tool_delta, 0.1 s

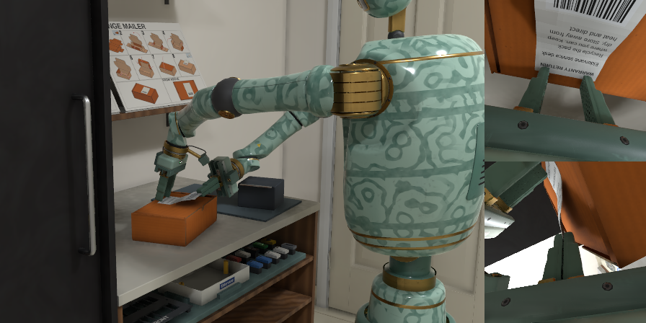R -107 444 1685, -59 28 -76, 26 95 14, 0. L -216 453 1687, -27 96 6, -29 -2 -96, 40. Base. Camera 544, 0 21 98, 100 -1 0

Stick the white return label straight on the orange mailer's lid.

R499499499500500500500 L500501501500500500499 B500500500
